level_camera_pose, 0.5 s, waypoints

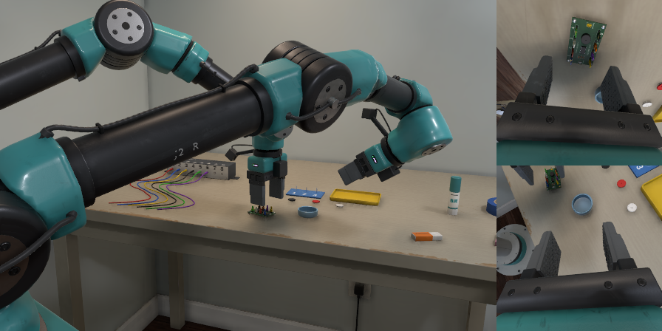R 240 267 1043, -62 58 53, 65 0 76, 56. L 49 346 1114, 1 100 0, 63 0 77, 64. Camera 398, 0 23 97, 100 -1 0
R560567511438558553565500576056 L512586528501600500563500577064

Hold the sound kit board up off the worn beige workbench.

L513595529500600501564499577050
